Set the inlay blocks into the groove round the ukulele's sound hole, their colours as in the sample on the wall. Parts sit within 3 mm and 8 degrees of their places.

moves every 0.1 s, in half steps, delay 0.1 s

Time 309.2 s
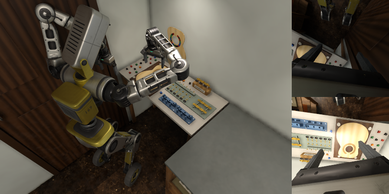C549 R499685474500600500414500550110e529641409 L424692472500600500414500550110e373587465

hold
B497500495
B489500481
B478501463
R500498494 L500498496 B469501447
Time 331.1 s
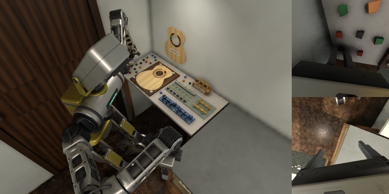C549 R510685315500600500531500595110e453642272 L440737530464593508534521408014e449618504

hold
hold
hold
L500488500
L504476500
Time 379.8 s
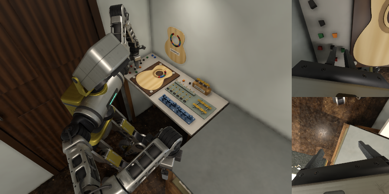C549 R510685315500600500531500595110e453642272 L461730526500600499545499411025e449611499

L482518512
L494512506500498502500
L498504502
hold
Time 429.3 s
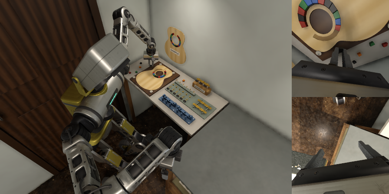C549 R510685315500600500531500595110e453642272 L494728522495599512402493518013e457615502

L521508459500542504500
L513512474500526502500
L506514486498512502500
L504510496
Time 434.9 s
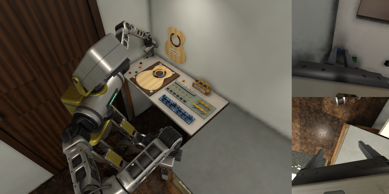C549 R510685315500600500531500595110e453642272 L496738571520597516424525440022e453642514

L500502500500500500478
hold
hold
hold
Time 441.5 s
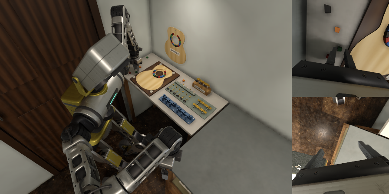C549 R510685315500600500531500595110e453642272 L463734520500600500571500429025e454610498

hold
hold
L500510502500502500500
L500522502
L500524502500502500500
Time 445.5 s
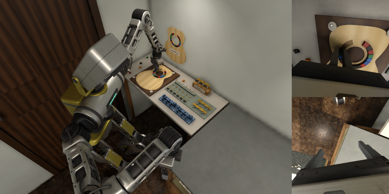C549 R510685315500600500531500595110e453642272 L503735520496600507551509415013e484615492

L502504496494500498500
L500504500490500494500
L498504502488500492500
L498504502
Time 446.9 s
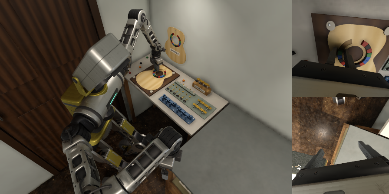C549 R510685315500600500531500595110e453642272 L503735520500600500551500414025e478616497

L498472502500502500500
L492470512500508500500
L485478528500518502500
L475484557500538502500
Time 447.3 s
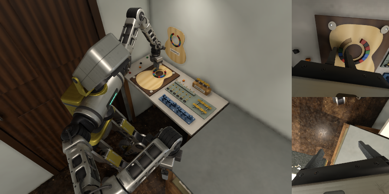C549 R510685315500600500531500595110e453642272 L502730521500600500548500412025e474613496

L464488581500554502500
L456494597500564504500
L453498603500568504500
L453504607500572504500
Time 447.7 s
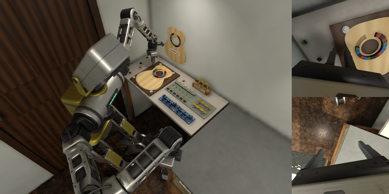C549 R510685315500600500531500595110e453642272 L494728539498600501509501400025e463620504

L455508605500570504500
L464514589500558504500
L474516567502544504500
L489518546502528502500
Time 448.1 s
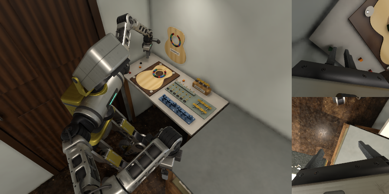C549 R510685315500600500531500595110e453642272 L486730559496600501464500407025e458632510

L501518530502514500500
L504514514500506500500
hold
hold
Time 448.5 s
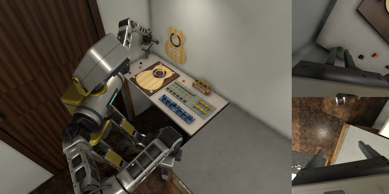C549 R510685315500600500531500595110e453642272 L485733565495600502455500411025e460637512

hold
hold
L500510502
L500522502
L500524502
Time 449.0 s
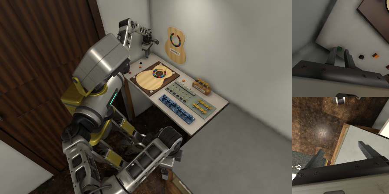C549 R510685315500600500531500595110e453642272 L485735565495600502455500411025e460638512

L500518502
L498510500
L498506500
hold
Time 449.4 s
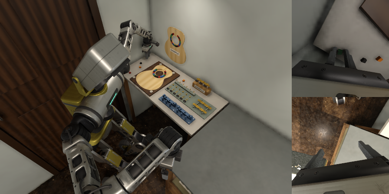C549 R510685315500600500531500595110e453642272 L485738565495600502455500411025e461640513

hold
L500500500500500500475
hold
hold
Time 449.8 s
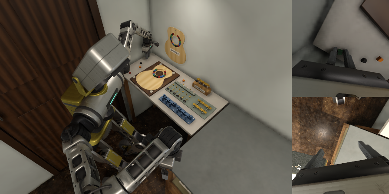C549 R510685315500600500531500595110e453642272 L485738565495600502455500411013e461640513

hold
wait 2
L500486500
L502472498
L502470484502494500500
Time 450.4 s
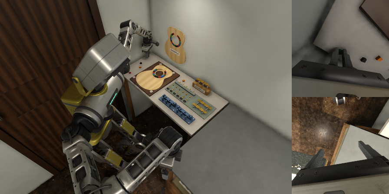C549 R510685315500600500531500595110e453642272 L485735565495600502455500411013e460638512

L507476464502486500500
L522476439502474500500
L538478417504464500500
L551482401506456500500
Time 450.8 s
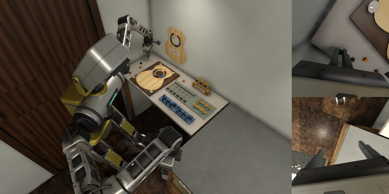C549 R510685315500600500531500595110e453642272 L489730553495600504471502404013e461627508

L555486395506452500500
L555490395504450500500
L553496397504452498500
L544504415504460498500
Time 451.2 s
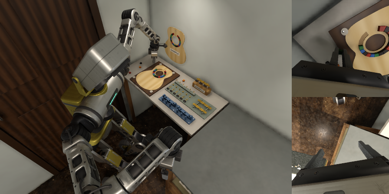C549 R510685315500600500531500595110e453642272 L501728531493600507506507400013e472616499

L536510437504470498500
L523514463502480498500
L512516482500488500500
L504512494
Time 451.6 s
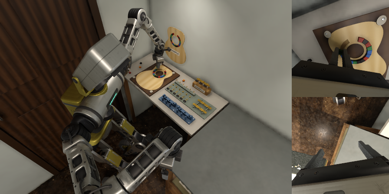C549 R510685315500600500531500595110e453642272 L506731521493599507522509403013e480615495

hold
hold
hold
hold
L502510500
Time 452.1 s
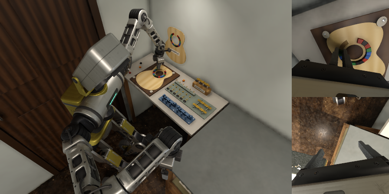C549 R510685315500600500531500595110e453642272 L506731521492599507522509403013e480615495

L502518502
L502516502
L500510500
L500504498
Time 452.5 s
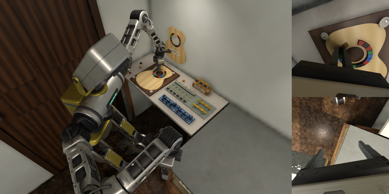C549 R510685315500600500531500595110e453642272 L507734521492599507522509403013e481618496

L500502496
L500502494498500498500
L500504494494500498500
L498504500488500498500
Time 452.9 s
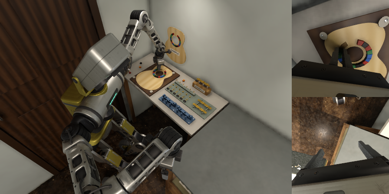C549 R510685315500600500531500595110e453642272 L507735520493600506522507403013e480618497

L498506502486500498500
L500504504490500498500
hold
L500504502
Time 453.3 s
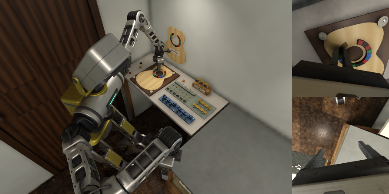C549 R510685315500600500531500595110e453642272 L507735521495600498522499403013e476620500

hold
L500504502502500500512
L500502500
L500500500500500500500
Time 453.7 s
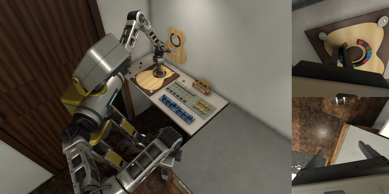C549 R510685315500600500531500595110e453642272 L507735521495600499522500403025e477620500

hold
L500498500
hold
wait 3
L500486500
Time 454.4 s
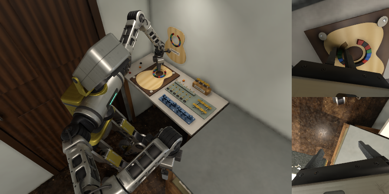C549 R510685315500600500531500595110e453642272 L507735520495600499522500403025e476620500

L498474502
L490472508502494498500
L478478517502486498500
L453484535504474496500
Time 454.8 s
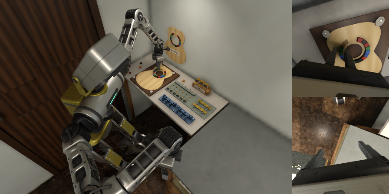C549 R510685315500600500531500595110e453642272 L504730522496600500527501404025e473616498

L433488550506462494500
L420494560506454492500
L416498566506450490500
L412504566506450490500
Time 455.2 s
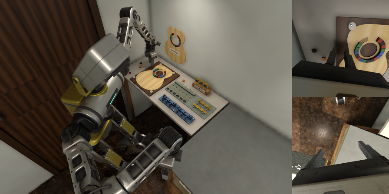C549 R510685315500600500531500595110e453642272 L488728535501600503556502417025e464614500

L414508564506452490500
L429512554506458492500
L447516541504468494500
L467518525502482498500
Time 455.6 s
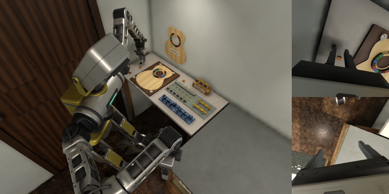C549 R510685315500600500531500595110e453642272 L473731546506600508579500439025e454617503

L484518514502492500500
L494512506502496500500
L498504500500498500500
hold
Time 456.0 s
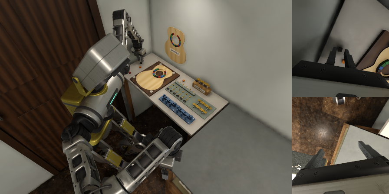C549 R510685315500600500531500595110e453642272 L471733548506599509582500442025e453619505

hold
hold
L500512502
L502522502
L502524502
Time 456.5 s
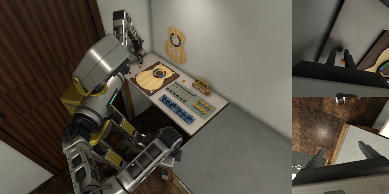C549 R510685315500600500531500595110e453642272 L471736548506599508581500442025e454621506

L500518502
L500510502
L500506502
L500502500
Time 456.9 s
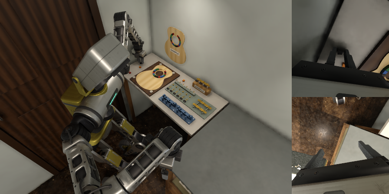C549 R510685315500600500531500595110e453642272 L471738548506599508581500442025e454623507

hold
L500500500500500500475
L500500500
hold
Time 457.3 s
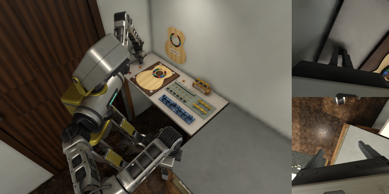C549 R510685315500600500531500595110e453642272 L471738548506599509581500442013e455623507

hold
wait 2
L500486500
L502474498500502500500
L512470492500510500500
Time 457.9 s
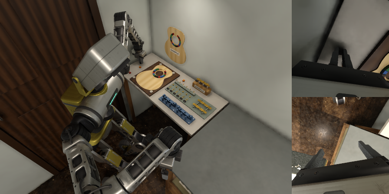C549 R510685315500600500531500595110e453642272 L471736548506599509581500442013e454621506

L526476483502520500500
L551478465502538502500
L573478448502556502500
L588480438504566502500
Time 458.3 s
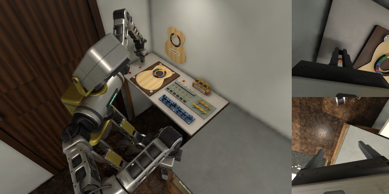C549 R510685315500600500531500595110e453642272 L479731543507599508567502426013e457616502

L594486436506570502500
L596492434506572502500
L594496436504570500500
L577502446504558500500
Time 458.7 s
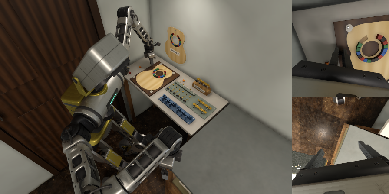C549 R510685315500600500531500595110e453642272 L499728529509599508521506402013e466613498

L557508457504544500500
L537514475502528500500
L518516486500514500500
L506512496
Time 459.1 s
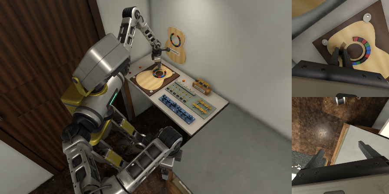C549 R510685315500600500531500595110e453642272 L510730521511599508492509401013e472615498

hold
hold
L500500500
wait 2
L500508502
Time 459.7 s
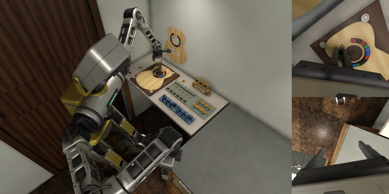C549 R510685315500600500531500595110e453642272 L510731521511599507491508401013e472615498

L502518502
L502518502
L500512500
L498504498
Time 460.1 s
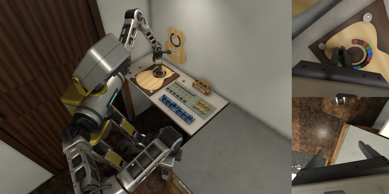C549 R510685315500600500531500595110e453642272 L511734521511599507492508401013e474617499

L498502494
L498502494498502500500
L498504494494502502500
L498504502488500502500
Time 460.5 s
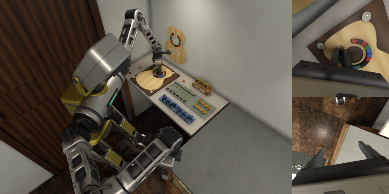C549 R510685315500600500531500595110e453642272 L510735520511599506491507401013e473617500

L500506504486498502500
L500504504490500500500
hold
hold
